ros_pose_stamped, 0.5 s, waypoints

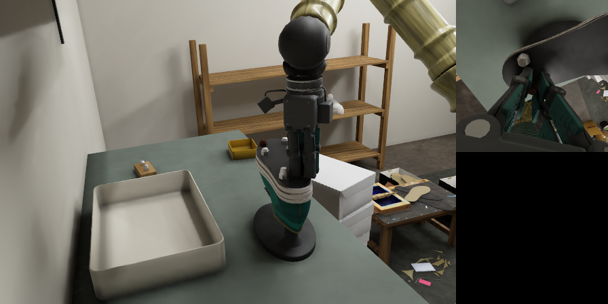R 512 -42 205, 0 -1 -100, -36 -93 1, 12. Base. Camera 581 648 517, 10 -92 -37, -99 -8 -7
pose: {position: {x: 0.5124, y: -0.0418, z: 0.2048}, orientation: {x: 0.983, y: -0.183, z: -0.001, w: 0.006}}
gripper: {position: 0.0116}
base: {forward: 0.0000, left: 0.0000, turn_left: 0.000}

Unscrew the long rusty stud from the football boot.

pose: {position: {x: 0.5126, y: -0.0420, z: 0.2047}, orientation: {x: 0.925, y: 0.380, z: -0.005, w: 0.003}}
gripper: {position: 0.0090}
base: {forward: -0.0001, left: 0.0000, turn_left: 0.000}
